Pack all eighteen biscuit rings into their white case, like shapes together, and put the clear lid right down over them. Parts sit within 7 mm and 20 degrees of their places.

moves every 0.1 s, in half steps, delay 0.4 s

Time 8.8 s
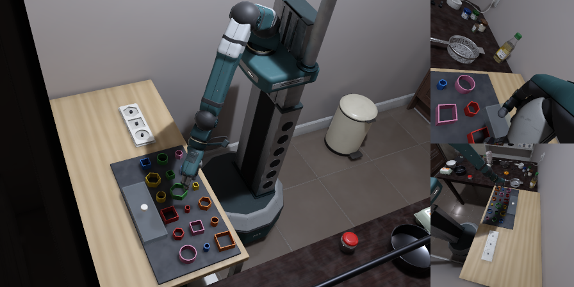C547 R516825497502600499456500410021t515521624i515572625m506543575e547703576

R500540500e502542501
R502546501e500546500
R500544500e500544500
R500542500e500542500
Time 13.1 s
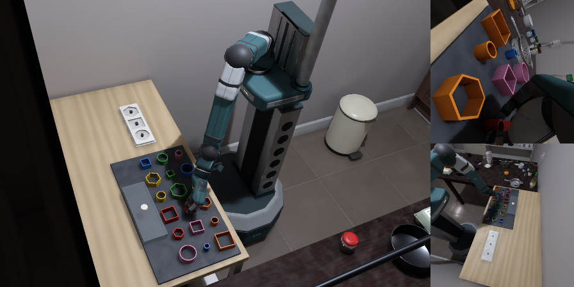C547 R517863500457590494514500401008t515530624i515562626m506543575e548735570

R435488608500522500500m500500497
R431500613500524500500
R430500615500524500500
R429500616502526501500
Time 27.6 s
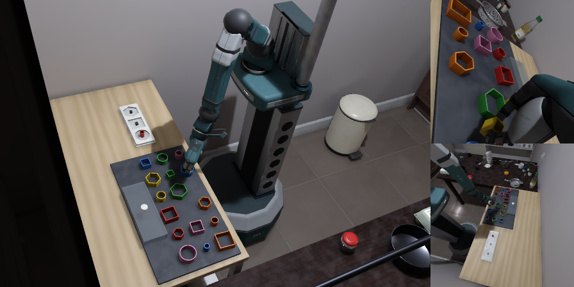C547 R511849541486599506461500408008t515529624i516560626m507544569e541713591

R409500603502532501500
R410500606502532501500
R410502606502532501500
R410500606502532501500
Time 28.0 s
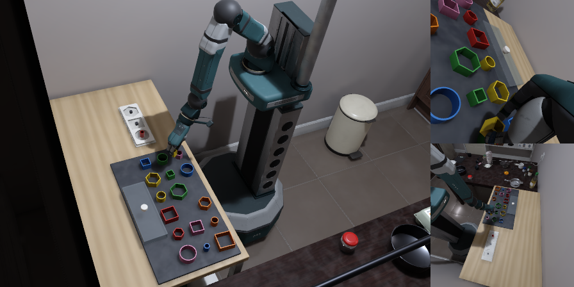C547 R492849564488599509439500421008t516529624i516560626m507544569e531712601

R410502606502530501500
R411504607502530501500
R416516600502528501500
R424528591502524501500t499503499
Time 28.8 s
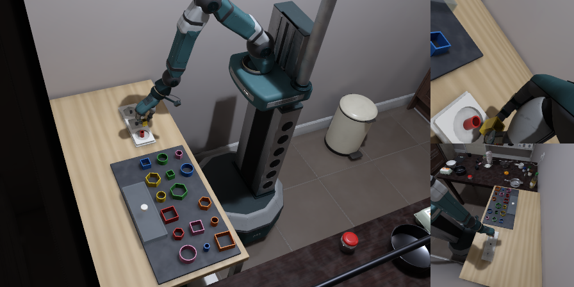C547 R460851601493599513413500451008t516529624i516560626m507544569e515716622

hold
hold
R501504503
R501508506502498501500
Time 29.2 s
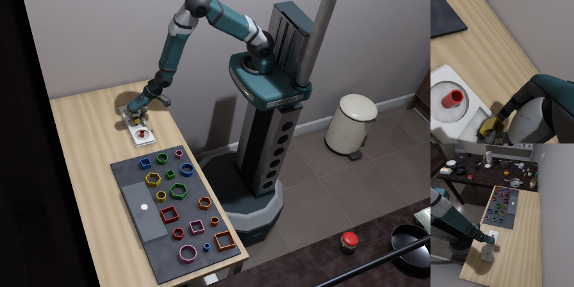C547 R454859608493599513410500456008t515529624i516560626m507544569e509723624

R501512503
R500516500
R500518500
R500518500
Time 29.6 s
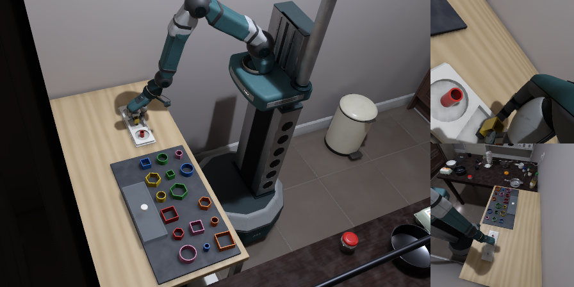C547 R454859608493599514410500456008t515529624i516560626m507544569e509723624

R500512500
hold
hold
Ri500498499
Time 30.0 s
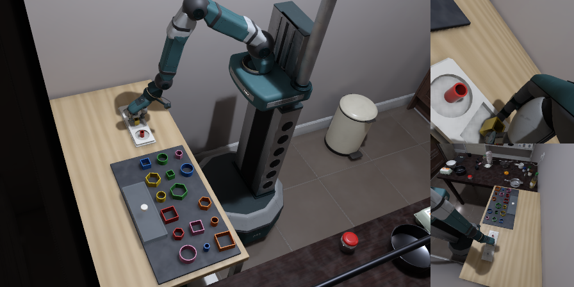C547 R454863609492599514410500455008t515529624i516560626m507544569e507726624

Rt500501500i500499500
Rt500499500i500501500
Rt500496500i500503500
Rt500494500i500505500
Rt500491500i500512500m500500502
Rt500496500i499510500m500499503
Rm500499503
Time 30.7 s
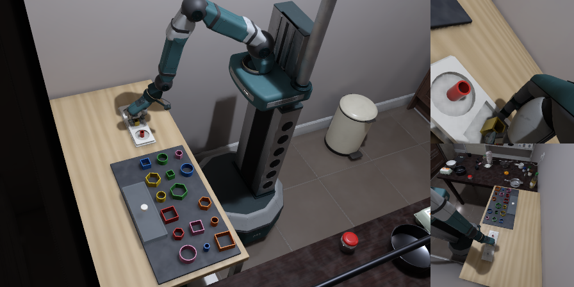C547 R454864608492599514410500455010t515527624i516561626m507544569e507727623

Ri500502500m500500504
hold
R500494500
R503466495500498500500
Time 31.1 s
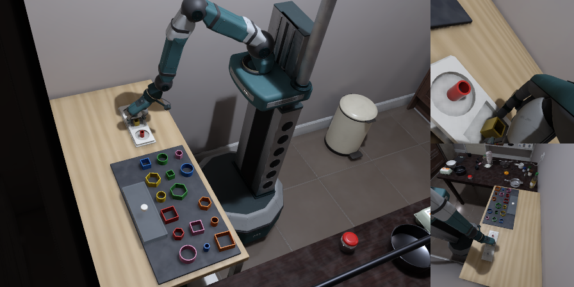C547 R454864608492599514410500455022t515521624i515572626m507543571e506727623

R511436483500496500500
R530434448500486500500
R550454411500476500500
R560478389500470500500
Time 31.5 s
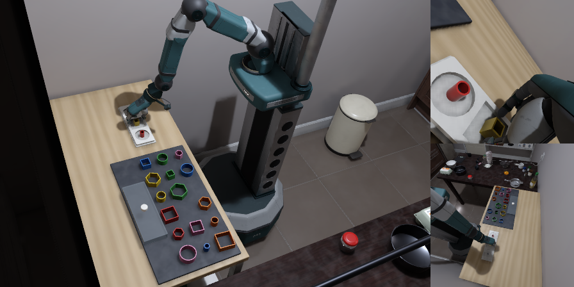C547 R454861608492599514411499455022t515521624i515573626m507543574e508725624

R563492381500468500500
R567500379500468500500
R568500377500468500500
R569500376500468500500
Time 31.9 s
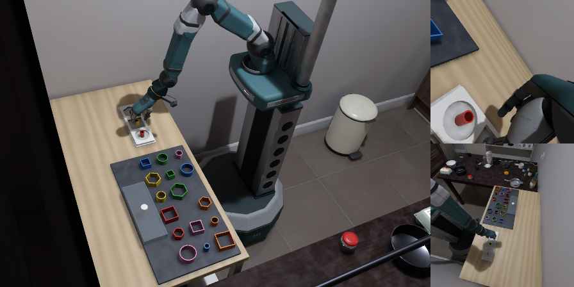C547 R463851593490599513418499443022t515521624i515573626m507543574e517716617

R570500374498468499500
R570502374498470499500
R569502376500470500500
R569502376500470500500
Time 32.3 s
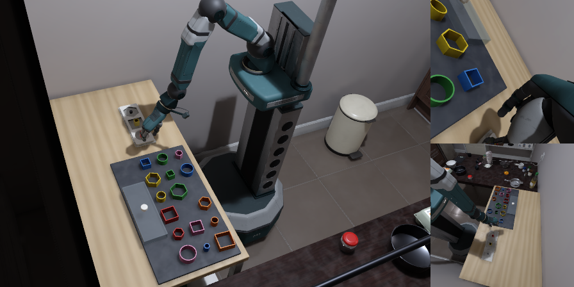C547 R476851570487598511433499426022t515521624i515573626m507543574e524716605

R569500376500472500500
R572500375498472499500
R571500377500474500500
R571500377500474500500
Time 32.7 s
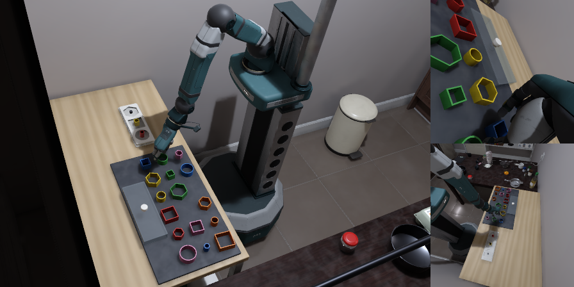C547 R489851545485598509450500413022t515521624i515573626m507543574e532718593

R570500378500476500500
R572500379498478499500
R572500379498478499500
R570500378497480501500
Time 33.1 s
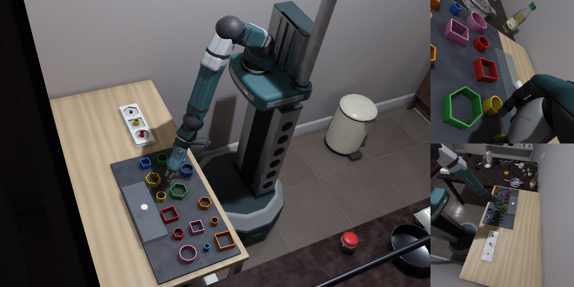C547 R502851521484598506467500406022t515521624i515573626m507543574e540722583

R569500380497480501500
R569500380500482500500
R569500380500482500500
R565502385497484501500
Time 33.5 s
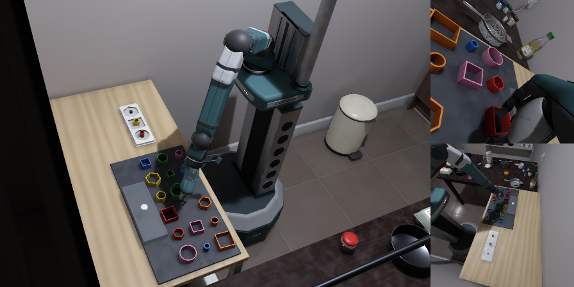C547 R515851496483598504482500402022t515521624i515573626m507543574e548729574

R562508394497486501500
R548524419497490501500
R532536445497494501500
R515528474
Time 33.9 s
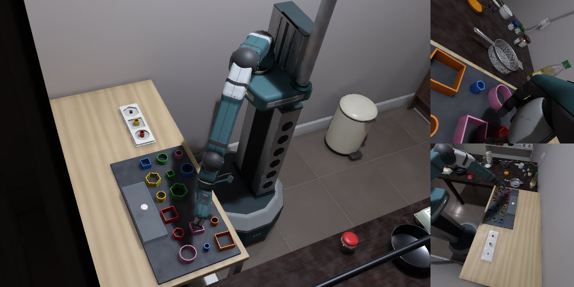C547 R529851472482598502495501400022t515521624i515573626m507543574e555742565

R507512490500498500500
hold
hold
R500514500t500505500i500494500
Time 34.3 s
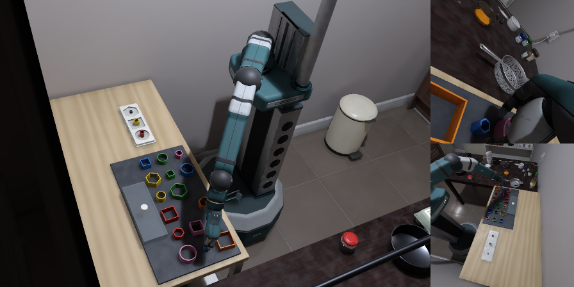C547 R536857460482598500500500400022t515521624i515573626m507543574e558755560

R500526500
R499532502i500494500
R500526500t500504500i500494500
R500514500t500504500i500494500
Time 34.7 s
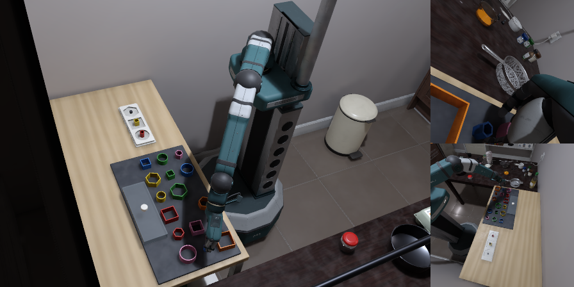C547 R536859460482598501500501400018t515523624i515570626m507543574e558756560

Ri500494500
Rt500504500i501494500
R499500502t500501500
Rt500503499i500495498m500500499
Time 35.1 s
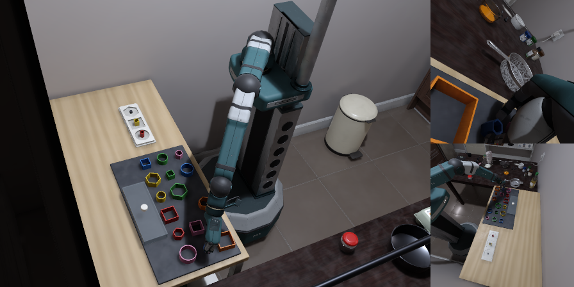C547 R536863460482598501500501400011t515527624i515564626m507543574e558761559

Rt500504499i500496498m500500497
R500500500499498502500t500507499i500495499
R502502501497482515500i501495499m500500497
R506504502495466528500t501506499m500500497
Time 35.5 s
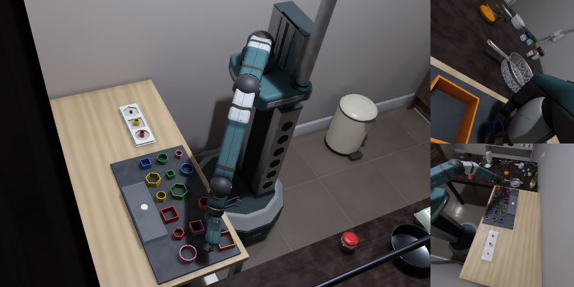C547 R536863460482598500500500400008t515528625i516560626m507543574e558761559

R507506504494456537500
R507500504494462534500
R501470503499486512500
R494440506503514488500
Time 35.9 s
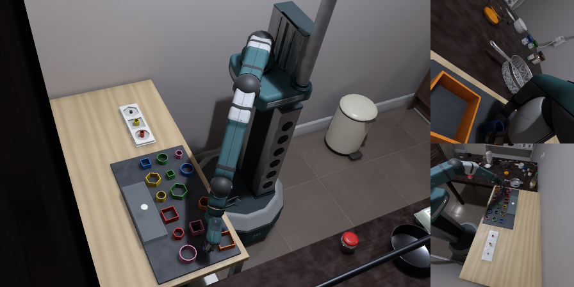C547 R536863459473596496512499401007t515529625i516560626m507543570e559760559

R476426532504530476500
R460438567504534476500
R445462596503528485500
R438486610502520494500
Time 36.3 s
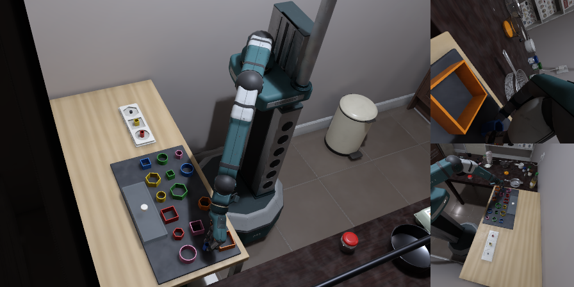C547 R536857460465593491523500403007t516529625i516560626m507543569e559753560

R433498617501518498500
R432500618503518499500
R432500618503518499500
R431502620502518501500
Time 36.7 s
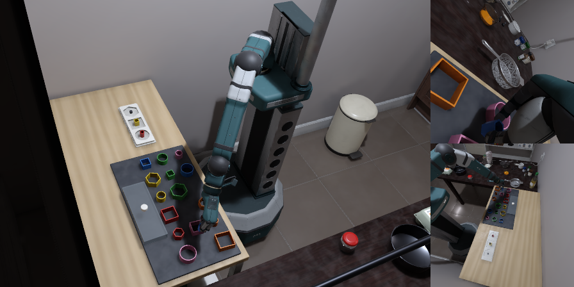C547 R527849477474596498504499400007t516529625i516560626m507543569e554736567

R431502620502520501500
R431500620502522501500
R431500620501522498500
R431500620503524499500
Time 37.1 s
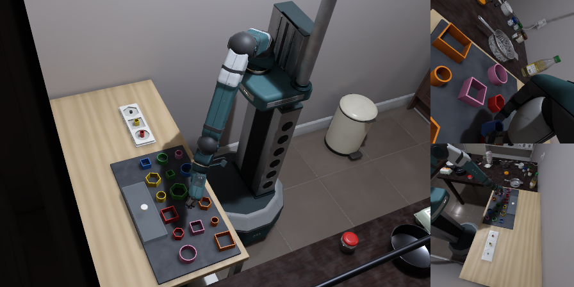C547 R514849501474597502491499400007t516529625i516560626m507543569e548726576

R428502621502524501500
R428500621500526500500
R430500622500528500500
R431500620502528501500
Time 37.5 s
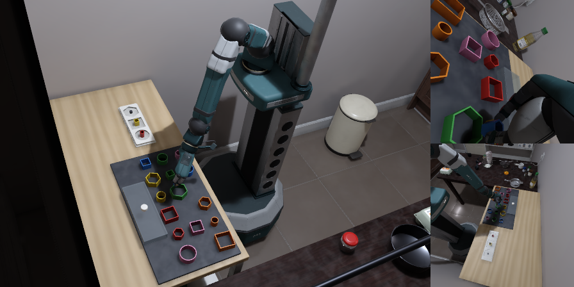C547 R501849525475597506475500403007t516529625i516560626m507543569e540719585

R430502622502528501500
R428500621502530501500
R428500621502530501500
R430500622502530501500
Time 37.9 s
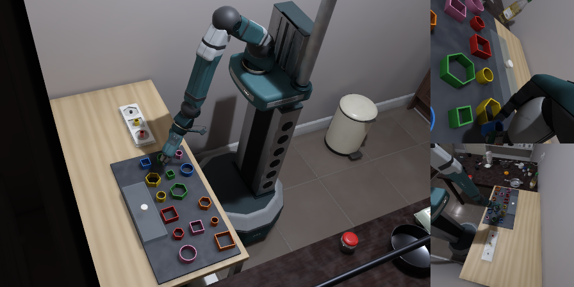C547 R488849549476597510458499409007t516529625i516560626m507543569e532716595

R429500623502532501500
R429500623500532500500
R431500624502532501500
R431500624502530501500
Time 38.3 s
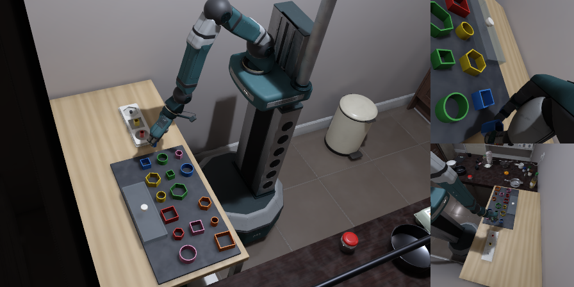C547 R475849573479597515440500420007t516529625i516560626m507543569e525714606

R431500624502530501500
R432504623500530500500
R435514618500528500500
R439528608500526500500
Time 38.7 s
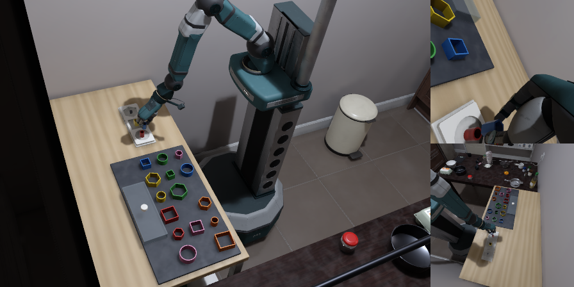C547 R460849599483597520422500437007t516529625i516560626m507543569e518714618

R455544581502518501500
R473552551502510501500
R488536525
hold
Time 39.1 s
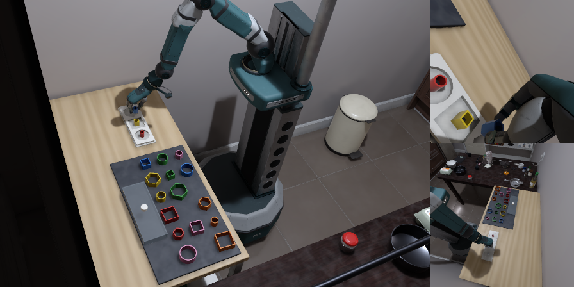C547 R450852619488597522412500452007t516529625i516560626m507543569e511718630

hold
R499500502
hold
R500504500498504499500
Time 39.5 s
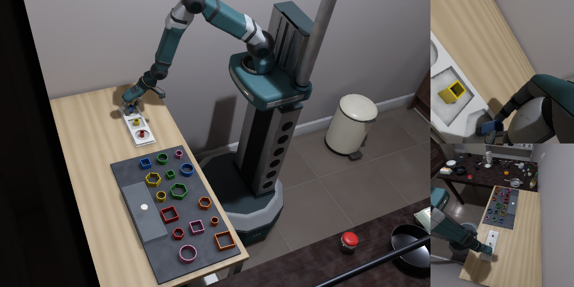C547 R446859626488597523410500456007t516529625i516560626m507543569e506724633

R500506500497506498500
R500512500
R500516500
R500518500
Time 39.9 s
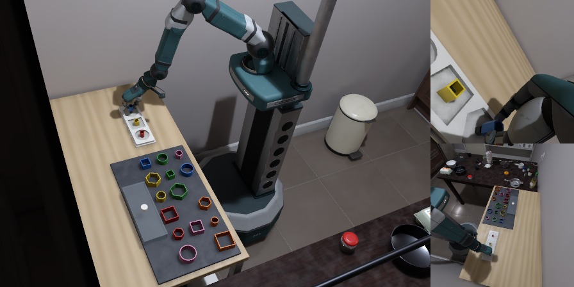C547 R446859626489597523410500457007t516529625i516560626m507543569e506724633

R500518500
hold
R500504500
hold
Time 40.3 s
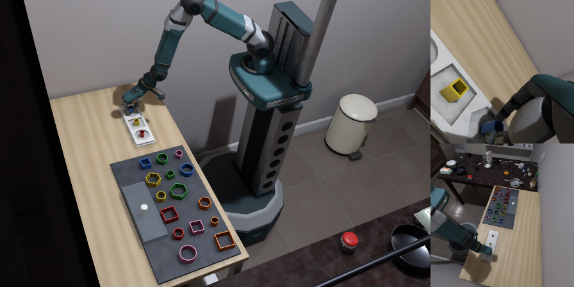C547 R446862626490597522409500458007t516529625i516560626m507543569e505727633

hold
Rt500503499i500497499
Rt501500500i500500501
Rt500498500i500502500
Rt500496500i500504500
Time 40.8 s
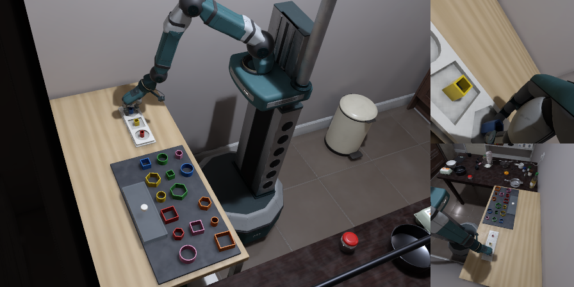C547 R446863626490597522409500458008t516529625i516560626m507543569e504728633

Rt500490500i500512499m500500501
Rt500487500i500516499m500500502
Rt500492500i500512499
Rm499500504
Ri500501500
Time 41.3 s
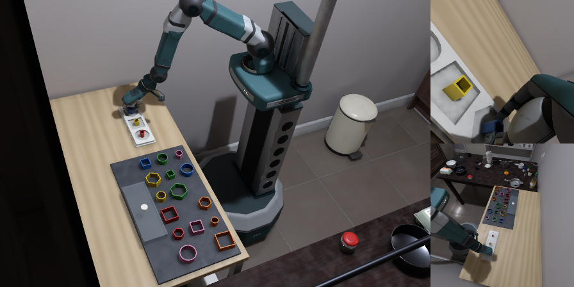C547 R446864626490597522409500458014t515525625i516565626m507543569e504728633

Rt500501500
R502482497500500500500
R506450492m500500501
R521434468500494500500
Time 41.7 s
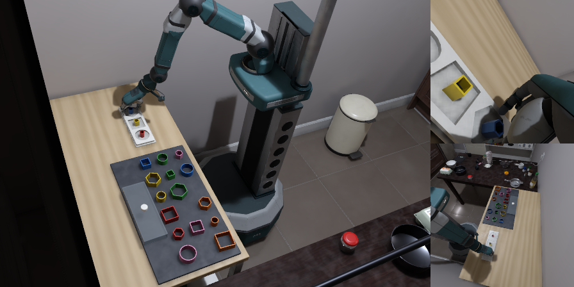C547 R446863626490597522409500458028t515517625i516577625m506543573e504728633

R546444435498486499500
R566466405498480499500
R575486392497476498500
R578496388497474498500
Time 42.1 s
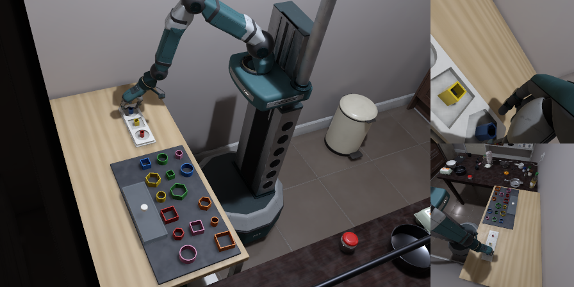C547 R448856623489597522410500457027t515518625i516577625m506543574e509721632

R579500387497474498500
R580500385497472498500
R580502385497472498500
R580502385498470496500
